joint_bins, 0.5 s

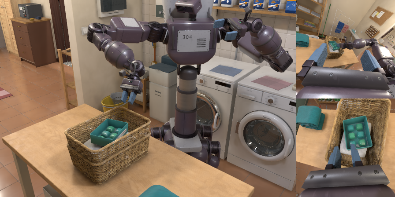R joints 70 82 -85 116 36 -64 -83, 596 -403 1155, 66 -31 -68, -44 -90 -2, 29. L joints 55 45 -20 119 -93 45 22, 523 46 1468, 31 -95 -7, -88 -31 35, 94. Torso joints 365. Camera 1785 -359 1738, -90 4 -44, 5 100 -1

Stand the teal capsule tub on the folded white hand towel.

134 139 127 153 131 115 135 77 127 128 128 129 128 128 127 255 130
